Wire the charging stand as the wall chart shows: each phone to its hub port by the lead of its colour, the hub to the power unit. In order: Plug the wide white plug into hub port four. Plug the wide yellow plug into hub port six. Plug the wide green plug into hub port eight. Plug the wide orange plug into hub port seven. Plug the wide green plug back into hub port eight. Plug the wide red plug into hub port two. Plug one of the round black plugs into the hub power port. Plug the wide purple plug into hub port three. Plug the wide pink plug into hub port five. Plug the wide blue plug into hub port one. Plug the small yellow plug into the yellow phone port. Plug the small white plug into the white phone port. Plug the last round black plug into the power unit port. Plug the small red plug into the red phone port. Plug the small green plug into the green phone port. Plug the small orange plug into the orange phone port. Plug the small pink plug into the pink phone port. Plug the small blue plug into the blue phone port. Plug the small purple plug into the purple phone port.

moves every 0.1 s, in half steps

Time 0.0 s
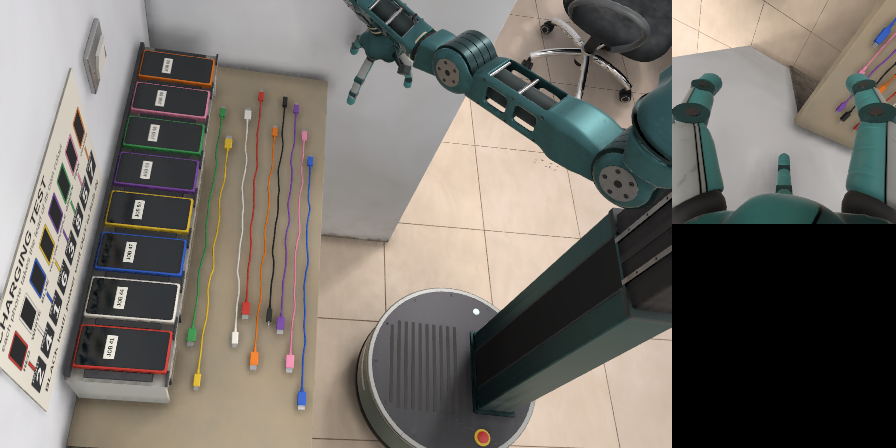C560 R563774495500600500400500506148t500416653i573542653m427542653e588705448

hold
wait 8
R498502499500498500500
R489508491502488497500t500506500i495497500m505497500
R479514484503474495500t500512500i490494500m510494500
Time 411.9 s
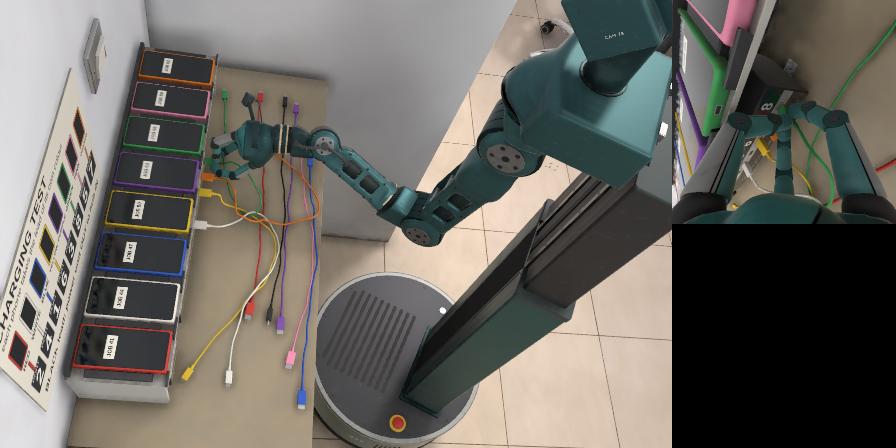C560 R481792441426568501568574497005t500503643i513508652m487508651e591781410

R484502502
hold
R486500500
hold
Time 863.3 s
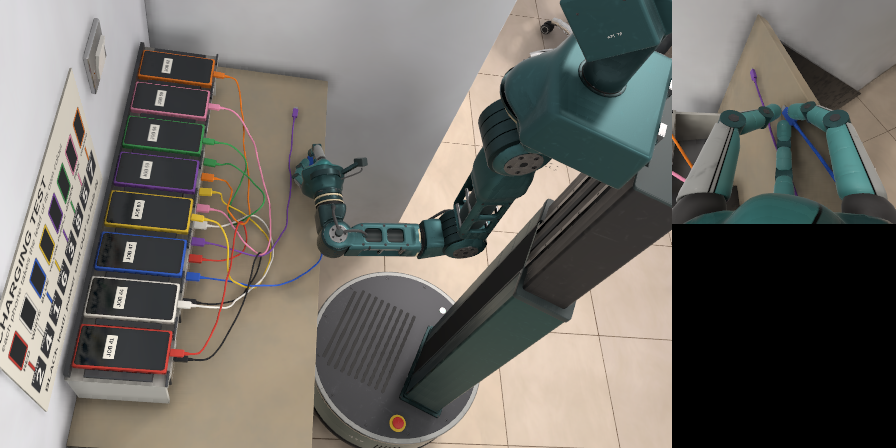C560 R534804455484553583509585448012t500487652i512507651m487507651e610782404

Rt500505497i492496496m508495496
R499516502
hold
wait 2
R501512503
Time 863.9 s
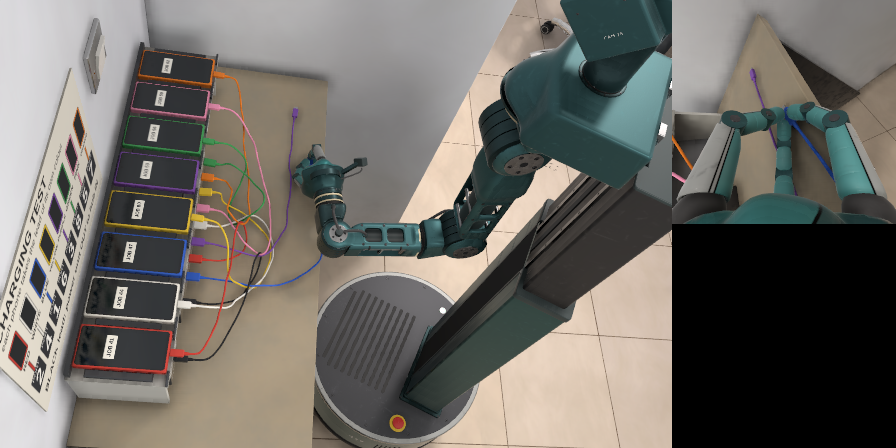C560 R534804455484553583509585447007t500492649i512507651m488507651e610782404

R501506503
R501502503
R501496503
R499492502
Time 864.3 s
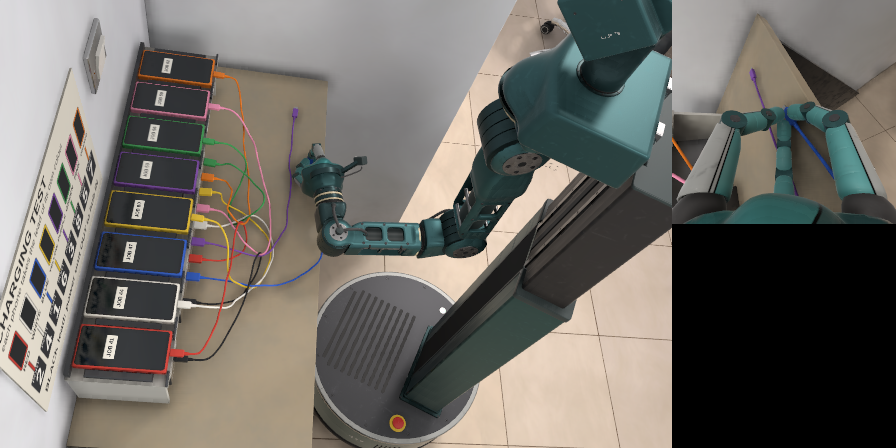C560 R534804456485554583510584447007t500492649i512507651m488507651e610782404

R499486502
R500472500
R500462500
R500474500
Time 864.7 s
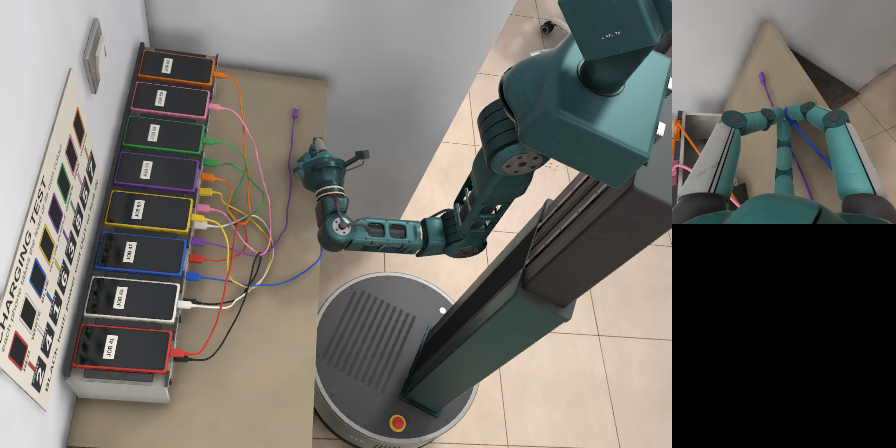C560 R534798456485554583510584447007t500492649i512507651m488507651e610782404

hold
hold
R500500500
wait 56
R500474500
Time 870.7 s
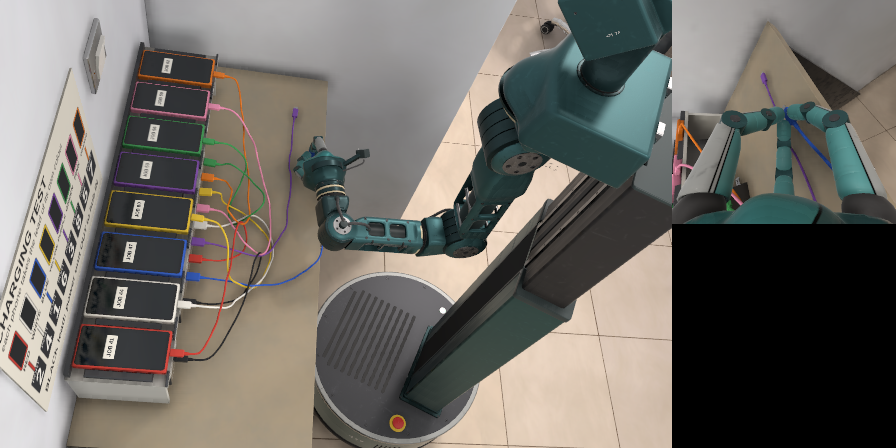C560 R534797456485554583510584447007t500492649i512507651m488507651e610782404

R499450494502498501500
R491440473503488499500
R482444450503474499500
R473444435504464500500
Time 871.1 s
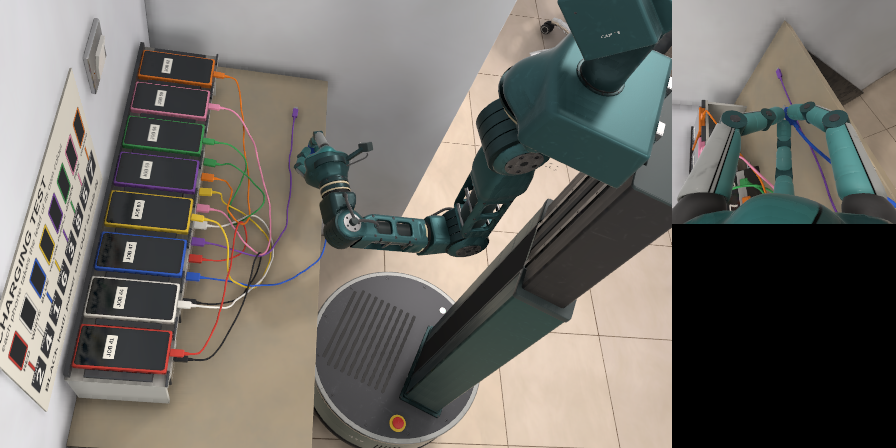C560 R532786450477553582515585449007t500492649i512507651m488507651e612782405

R467442429506458502500
R455444433507454504500
R441448443507452507500
R431456456509450508500
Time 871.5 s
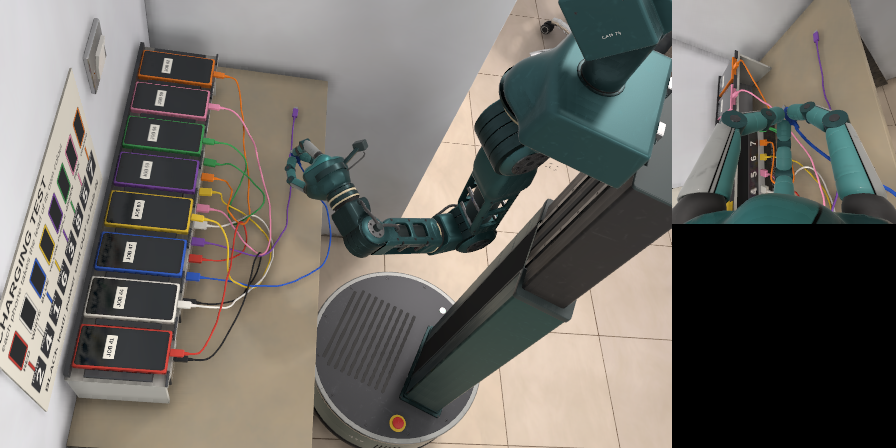C560 R521774436450548572527588460007t500492649i512507651m488507651e615781408

R423462467512450510500
R424472477511454512500
R431482482510456511500
R439492484509456508500
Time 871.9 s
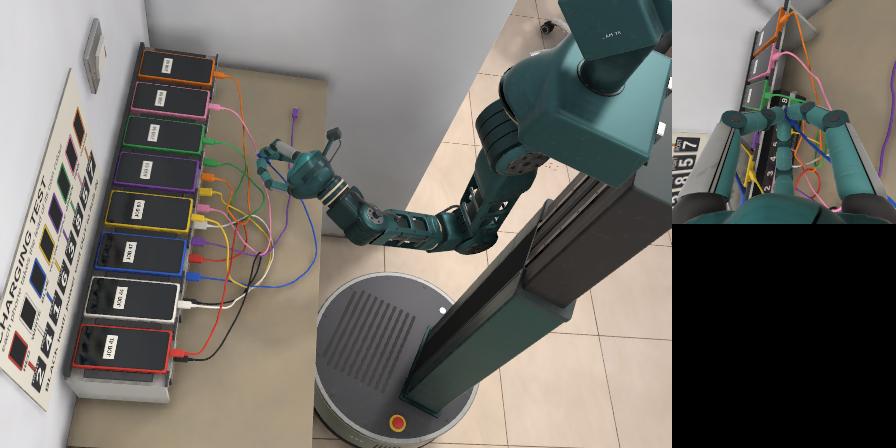C560 R505767429426539555532592478007t500492649i512507651m488507651e616781406

R447500487507456507500
R455510488504458505500
R465518487503458502500
R471528486500458500500
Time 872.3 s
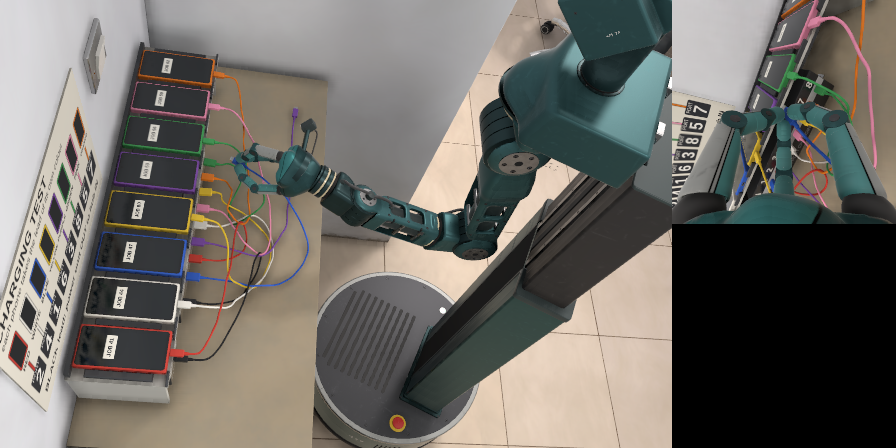C560 R495768426411534530533594492007t500492649i512507651m488507651e616781403

R475536487497460498500
R479536489497464498500
R482538491496470500500
R480542494496482500500
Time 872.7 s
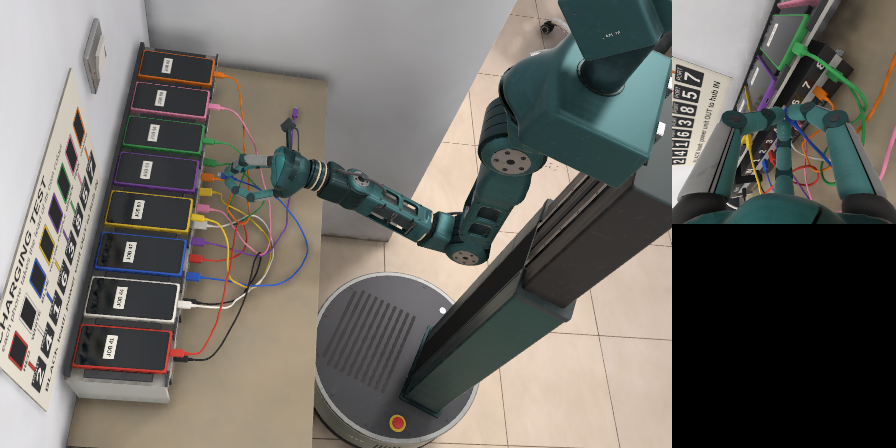C560 R490776422407536506536593499007t500492649i512507651m488507651e613782400

R478544498
R478542500
R478538500
R478532500
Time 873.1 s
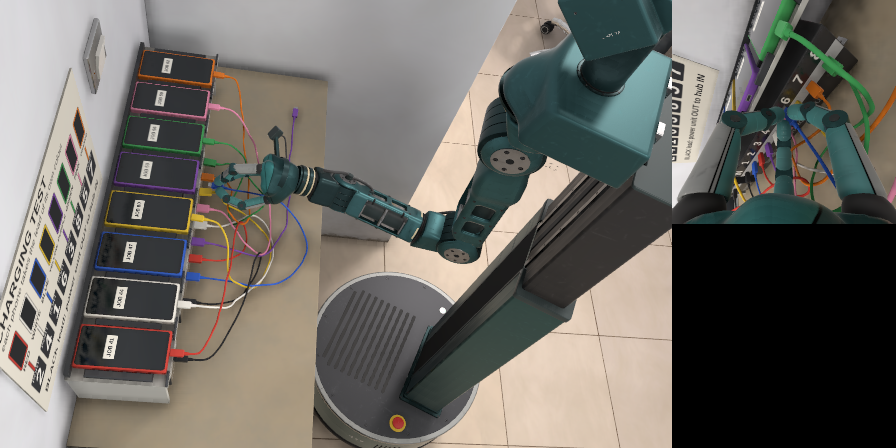C560 R485785422407536502536593499007t500492649i512507651m488507651e609782401

R480528501
R484520502i492495496m508495496
R490516501
Rt500501500
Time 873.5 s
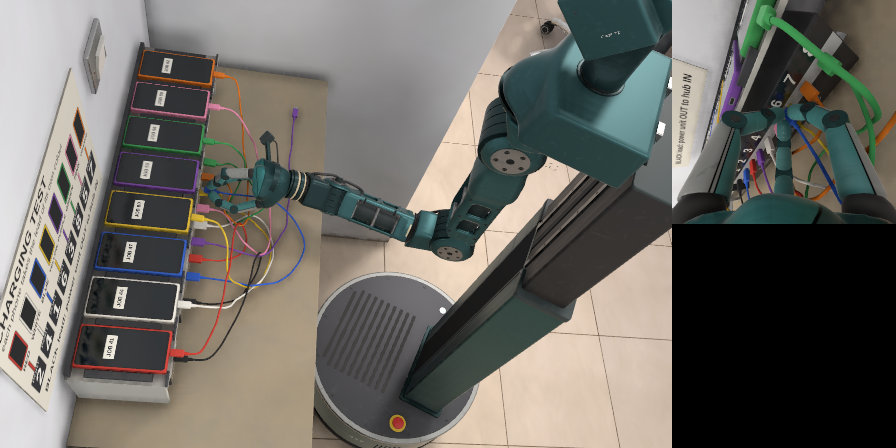C560 R482790422407536503536593499007t500492649i512507651m488507651e606782402

R498504499
hold
hold
hold
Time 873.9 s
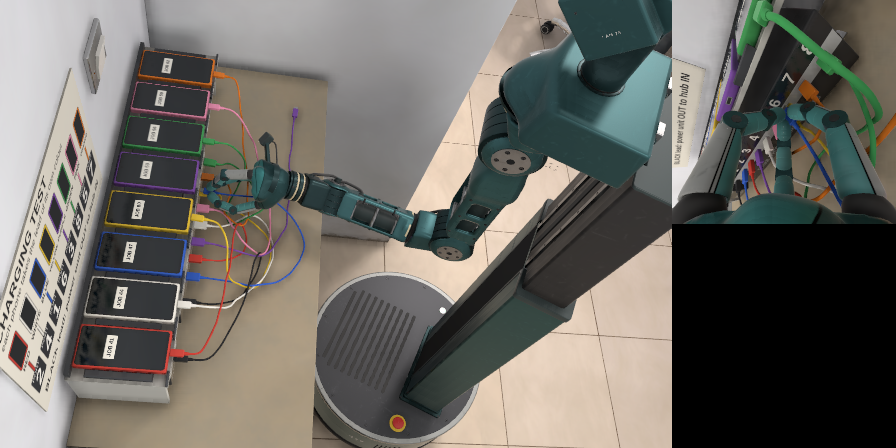C560 R482790422407536503536593499007t500493649i512507651m488507651e606782403

R500500500m509495496
hold
hold
Ri492496497m508496496
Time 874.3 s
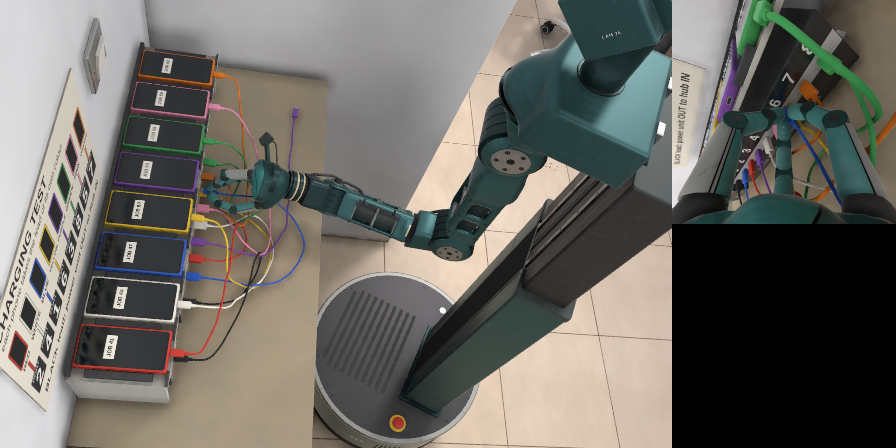C560 R482790422407536503536593499007t500493649i512507651m488507652e606782403

Rt500497501i496498498m504498498
R501502498t500493502i500500501m500500501
Rt500492503i501501501m499501501
hold
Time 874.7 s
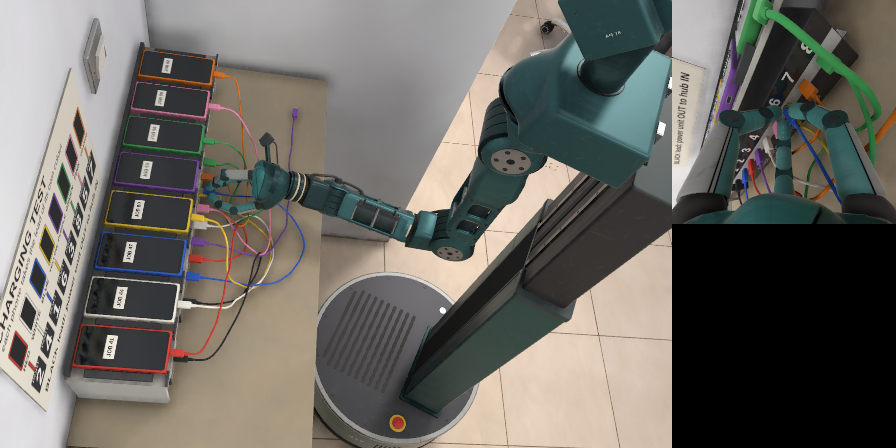C560 R482790422407536503536593499012t500487651i513508653m487508653e606782402

Rm499500500
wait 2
R499502502
R499504502
R500504500m500500499
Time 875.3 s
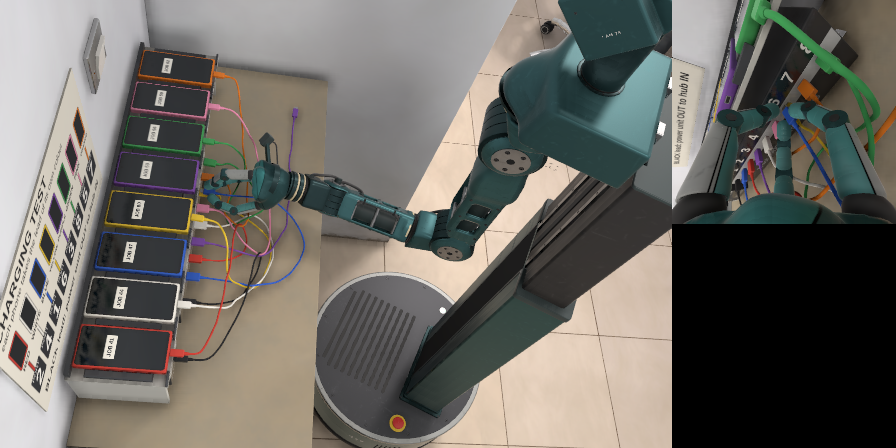C560 R482791422407536502536593499015t500485652i513508653m486508653e606782402

hold
R500504500i500500499
hold
hold
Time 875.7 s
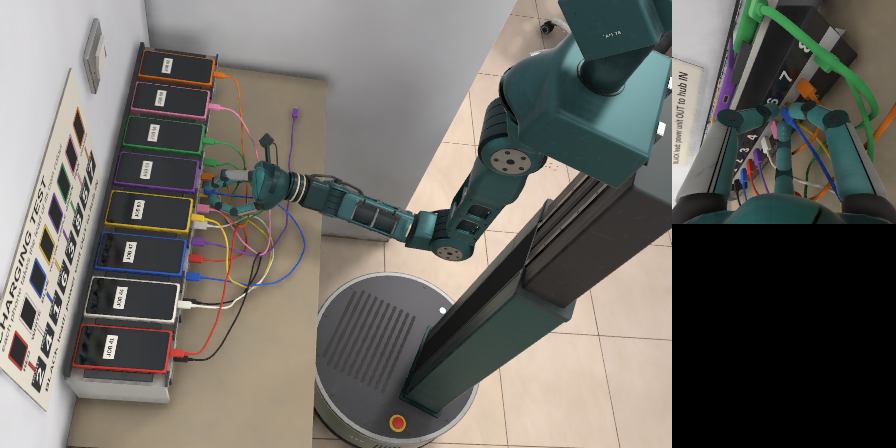C560 R482791422407536502536593499015t500485652i513508652m486508652e606782402

hold
R500502500t500503500i501501500m499501500
R500504500t500502499i498499499m501499499
Rt500506497i493496497m506496497
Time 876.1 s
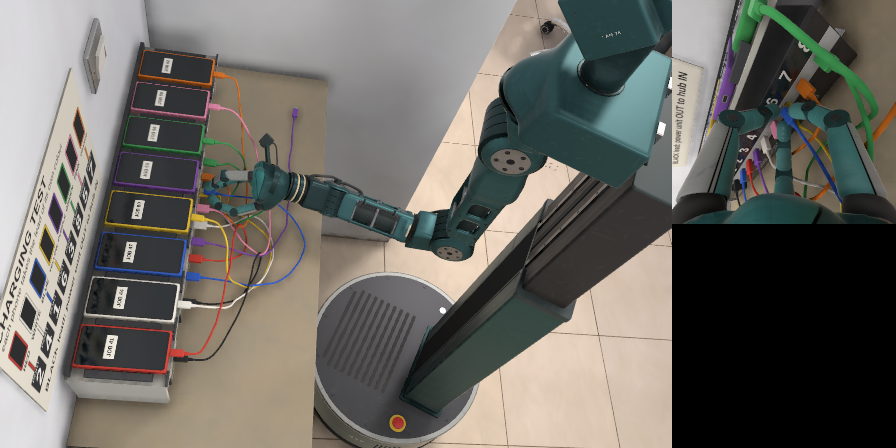C560 R482791422407536503536593499014t500486652i513508652m486508652e606782402

R503500499t500509495i488493494m512493494
Rt500510495i486492492m514492492
hold
R500496500t500503499
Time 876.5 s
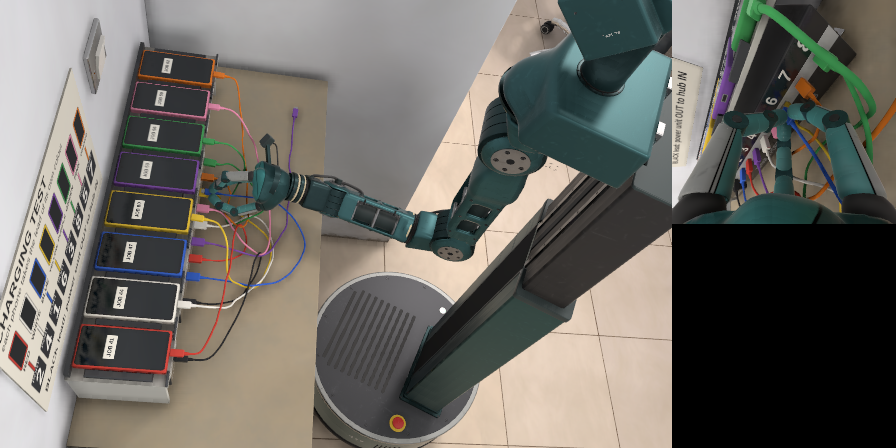C560 R482791422407536503536593499005t500496647i512507651m488507651e606782402

R503494499i486492492
R506490499m514492492
R509484501
R513480499
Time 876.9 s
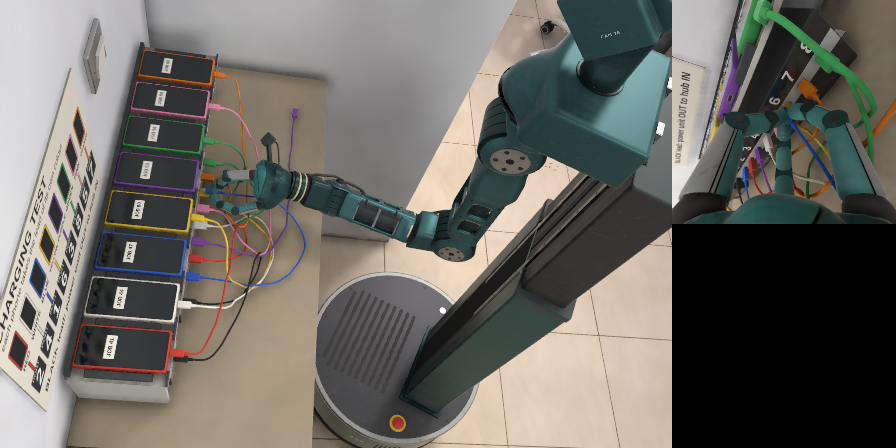C560 R483789422407536503536593499004t500497647i512507651m488507651e607782402

R516482498
R510490499t500501500
hold
hold
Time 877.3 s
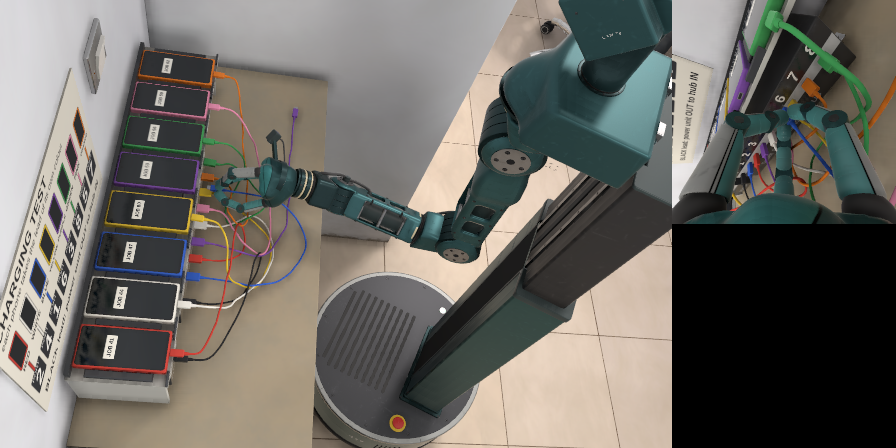C560 R485787422407536503536593499004t500497647i512507651m488507651e609782401

hold
hold
hold
R504490498
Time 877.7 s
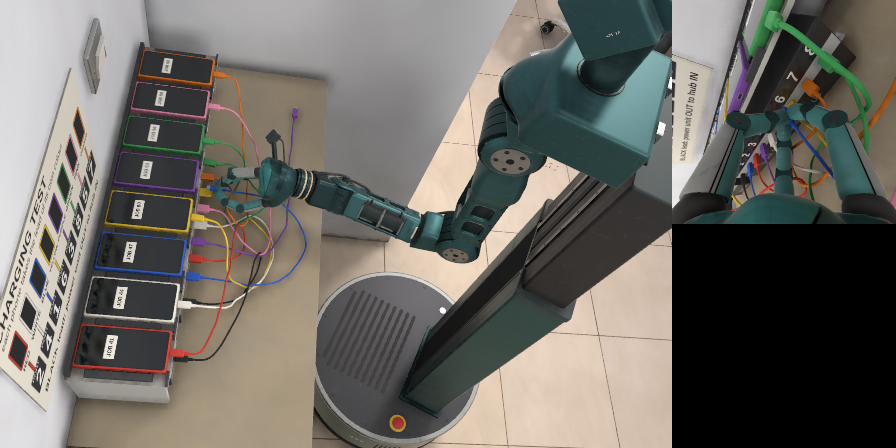C560 R485787422407536503536593499003t500498647i512507651m488507651e609782402

R507480497502498501500
R512470496
R516464498
R516460501
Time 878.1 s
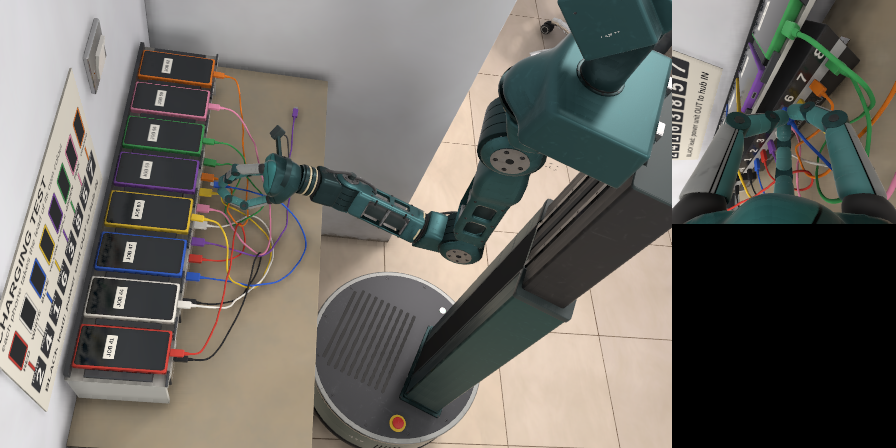C560 R488781421407536502536593500003t500498647i512507651m488507651e611782401

R517454499500502500500
R517444485497506505500
R515436462495508511500
R513438439495510511500
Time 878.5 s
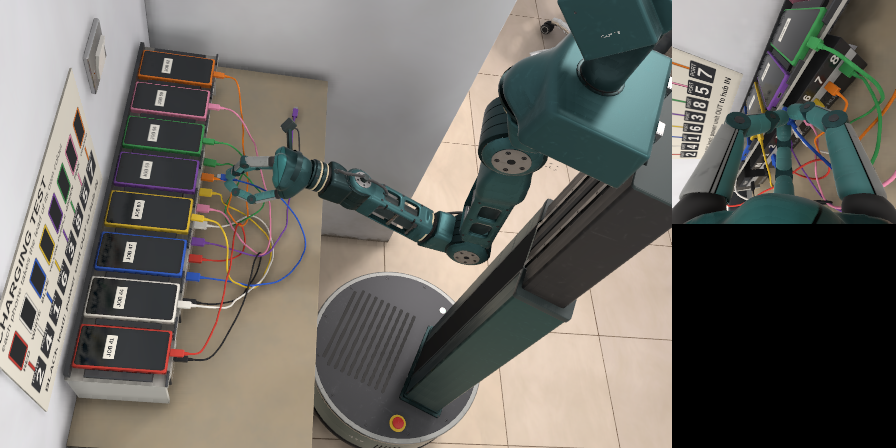C560 R491770418406532505532595497003t500498647i512507651m488507651e614781401

R512448422495512504500
R507470404496508495500
R499492390496500488500
R488510383496494483500
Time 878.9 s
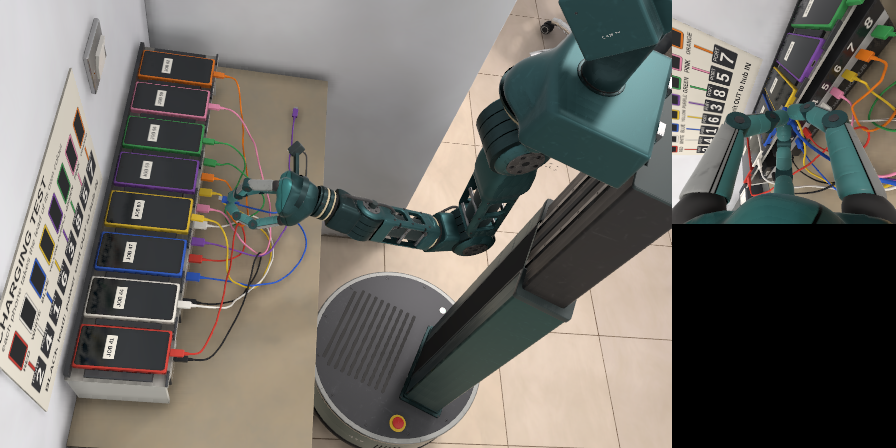C560 R493763398407535509534594492003t500498647i512507651m488507651e613782406

R478522383496492481500
R475530398496492481500
R474532422496494483500
R469534459498496489500
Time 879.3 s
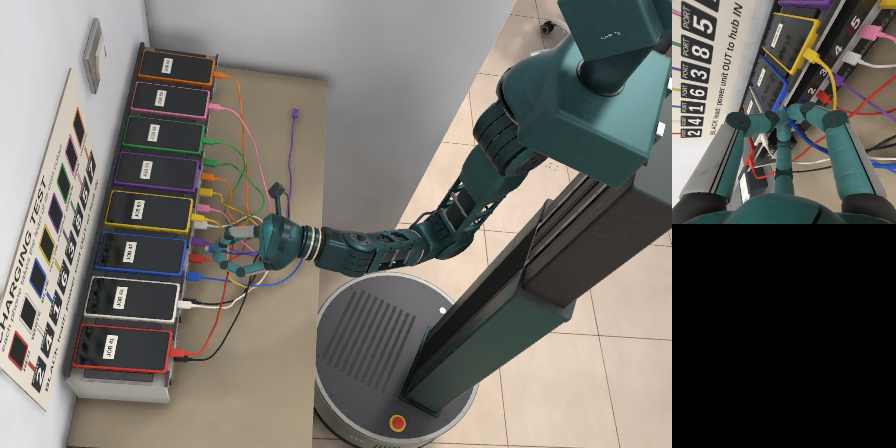C560 R488769377412547504546588492003t500498647i512507651m488507651e601782403

R465532487
R476520501
hold
hold
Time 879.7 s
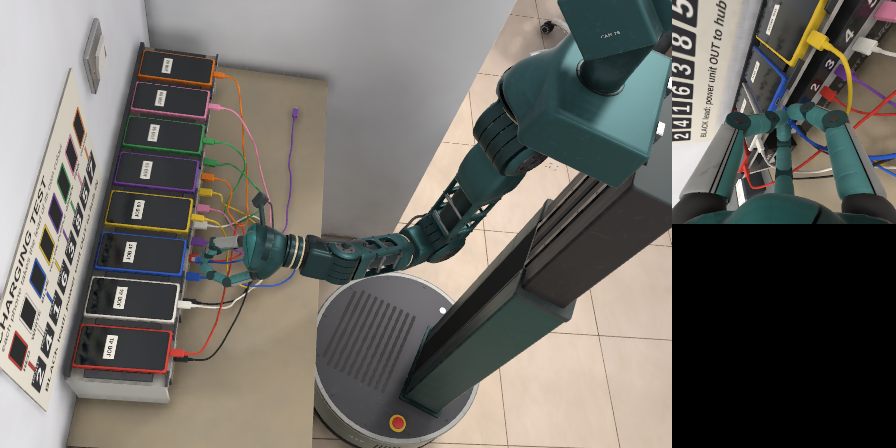C560 R483773375413548503548587492003t500498647i512507651m488507651e597782401

hold
hold
R500502500
R497502501
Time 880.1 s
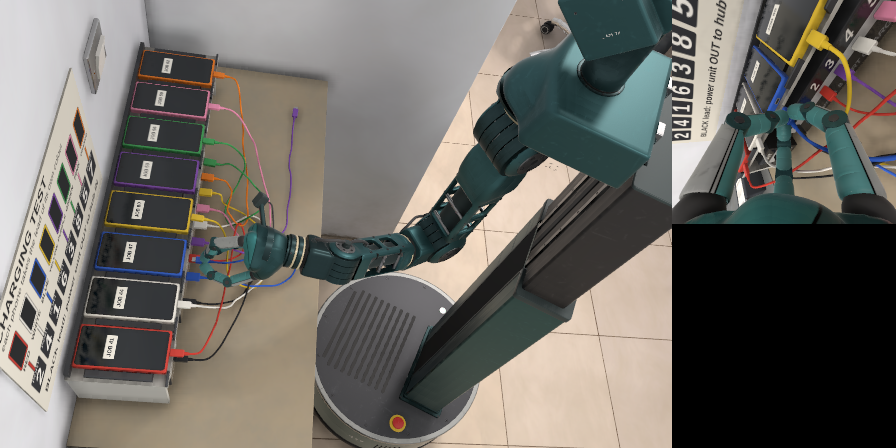C560 R483773375413548503548587492003t500498647i512507651m488507651e597782401

R493500500501498498500
R488498500
R490500501
R493500500
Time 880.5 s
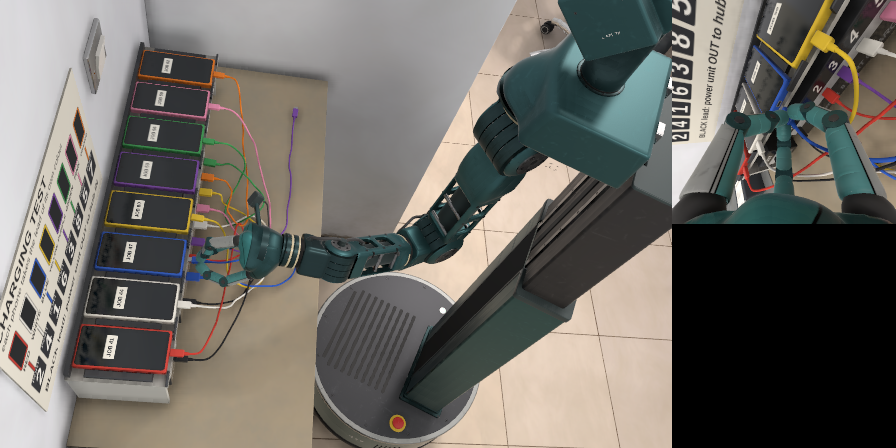C560 R481773375413549502549587493003t500498647i512507651m488507651e596782400

hold
R497498501
hold
R500500500
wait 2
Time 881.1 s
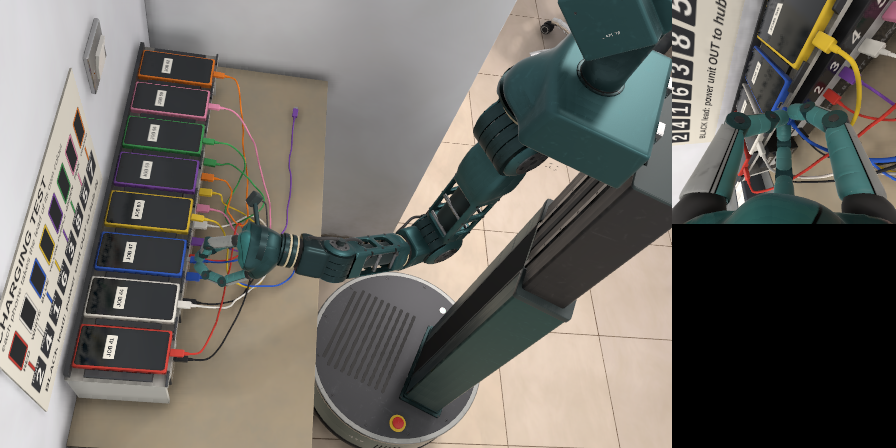C560 R481773375413549502549587493003t500498647i512507651m488507651e596782400

R500500500
R497500501
R496500500
R494500501
R494500501
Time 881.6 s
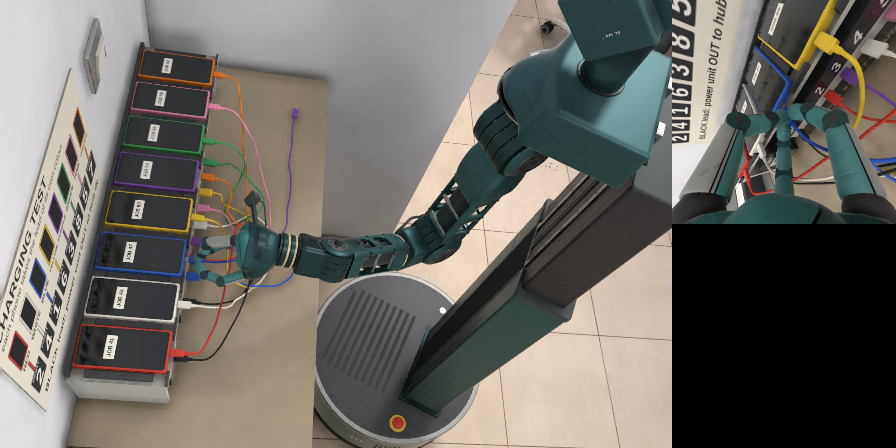C560 R480773375413549502549587493003t500498647i512507651m488507651e595782400

R494500501
R496500500
R496500500
R496500500
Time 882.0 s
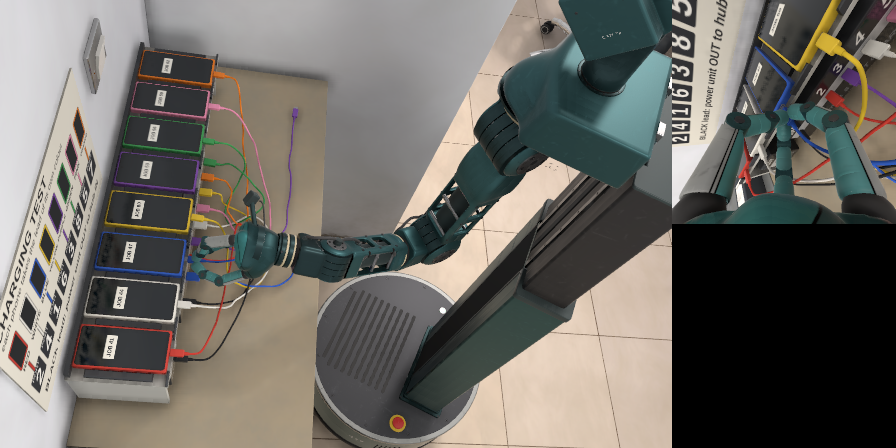C560 R479773375413549502549587493003t500498647i512507651m488507651e594782400

hold
R496502500
hold
R494500501m514492493
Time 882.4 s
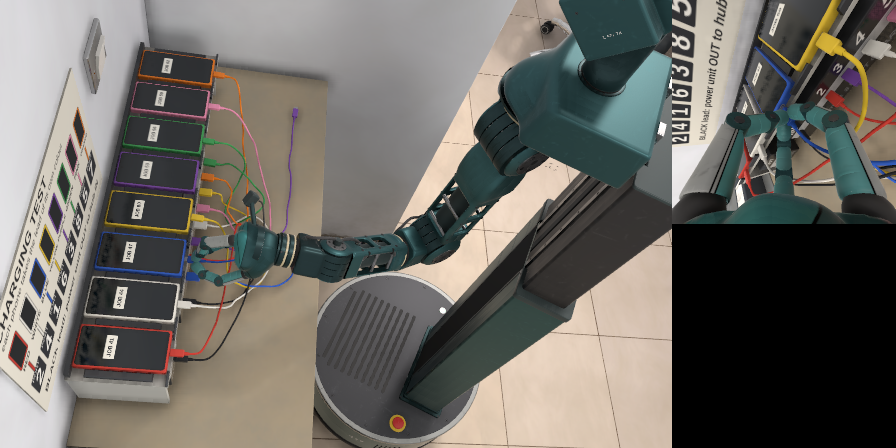C560 R479773375413549502549587493003t500498647i512507651m488507651e594782399

hold
hold
R497504498
R498504499
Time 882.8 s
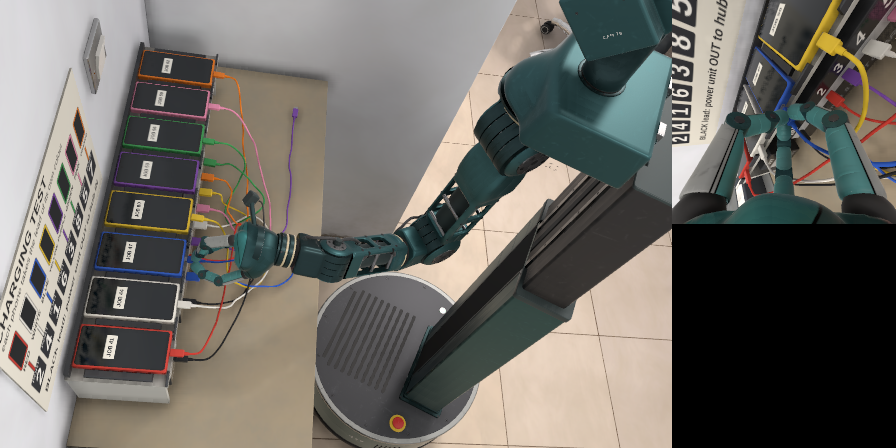C560 R479773375413549502549587493003t500498647i512507651m488507651e594782399

hold
R500500500
R500498500
R497498501
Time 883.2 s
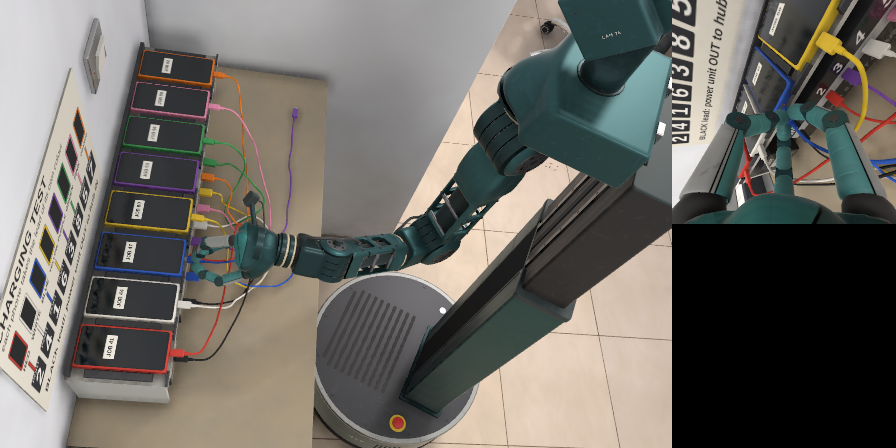C560 R479773375413549502549587493003t500498647i512507651m488507652e594782400

R494498501
hold
hold
R496502500m514492492
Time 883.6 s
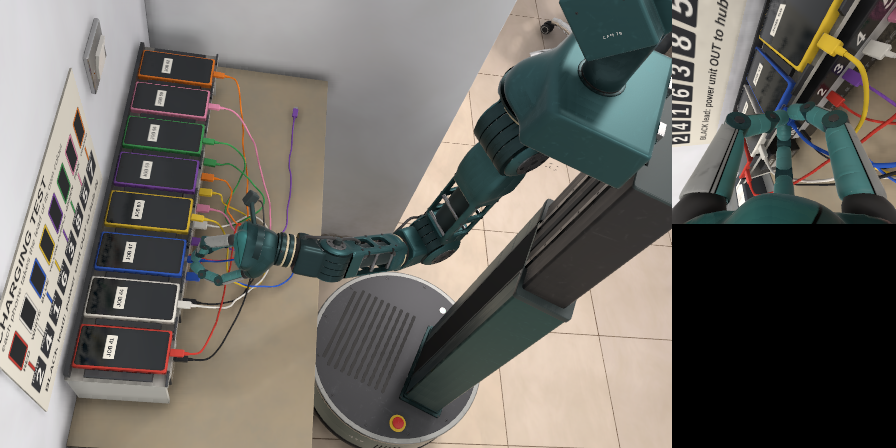C560 R479773375413549502549587493003t500498647i512507651m488507652e594782399

R497502501
R500504504
hold
R500504500
